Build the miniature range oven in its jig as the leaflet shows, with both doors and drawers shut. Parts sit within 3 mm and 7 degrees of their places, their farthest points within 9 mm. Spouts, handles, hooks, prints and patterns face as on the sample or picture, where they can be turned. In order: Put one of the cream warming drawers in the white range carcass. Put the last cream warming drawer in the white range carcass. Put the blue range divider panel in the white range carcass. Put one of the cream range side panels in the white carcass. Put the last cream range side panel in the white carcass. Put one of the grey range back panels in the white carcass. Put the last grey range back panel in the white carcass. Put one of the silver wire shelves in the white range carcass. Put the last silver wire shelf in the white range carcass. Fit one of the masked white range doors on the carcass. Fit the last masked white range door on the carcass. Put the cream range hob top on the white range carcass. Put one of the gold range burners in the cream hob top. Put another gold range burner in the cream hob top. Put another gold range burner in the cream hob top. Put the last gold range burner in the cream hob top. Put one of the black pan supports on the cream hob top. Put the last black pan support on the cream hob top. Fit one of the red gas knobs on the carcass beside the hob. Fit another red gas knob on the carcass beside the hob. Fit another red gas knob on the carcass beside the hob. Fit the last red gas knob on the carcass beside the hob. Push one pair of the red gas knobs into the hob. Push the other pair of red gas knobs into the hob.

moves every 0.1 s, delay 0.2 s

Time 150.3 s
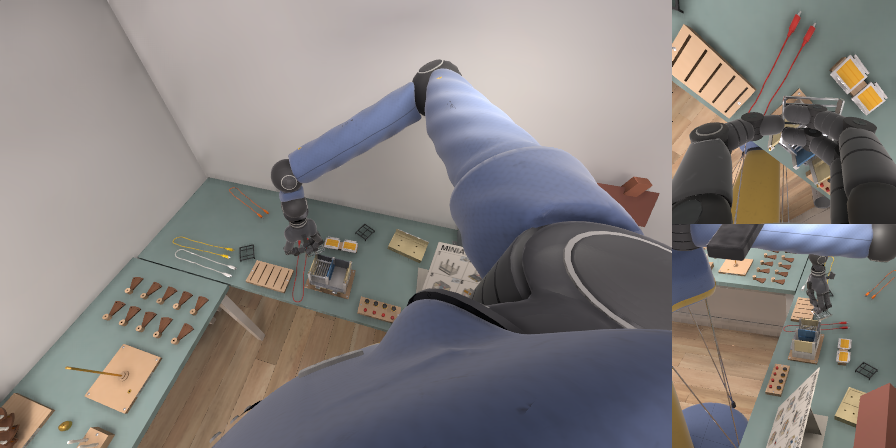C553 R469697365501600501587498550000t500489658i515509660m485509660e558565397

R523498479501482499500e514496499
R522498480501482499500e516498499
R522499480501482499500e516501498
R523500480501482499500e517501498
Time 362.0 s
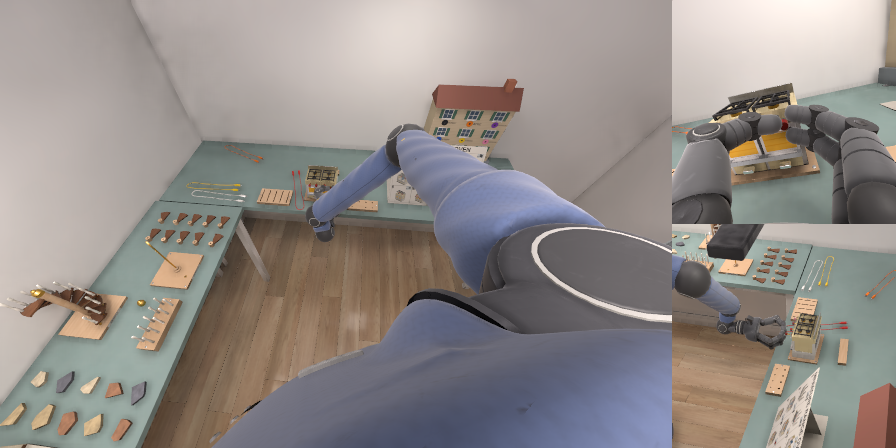C553 R491702457509500600595529492003t500486659i515510659m485513660e546599390

hold
hold
R500498499
hold
hold
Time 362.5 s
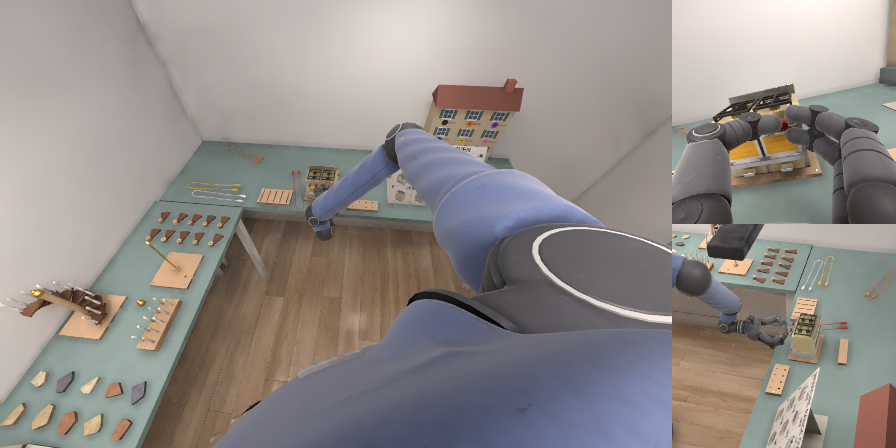C553 R491702457509500600595529492003t500486659i515510659m485513660e546599390

hold
R500499499
R501500501500501500500
R501499501
R501499500500501500500
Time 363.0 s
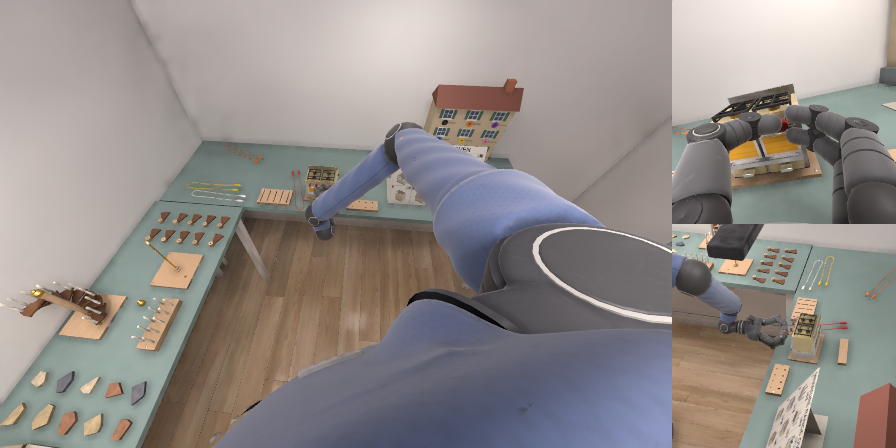C553 R491702458509500600595529491003t500486659i515510659m485513660e545599390

hold
R500498499
hold
hold
hold
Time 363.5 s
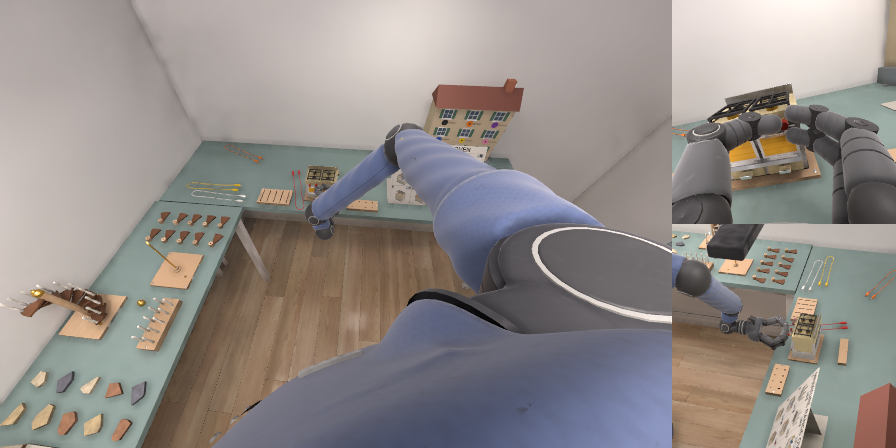C553 R491703459510500599595529490003t500486659i515510659m485513660e545599390

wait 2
R500498499
R500499500
R500499500
hold
R500498499
hold
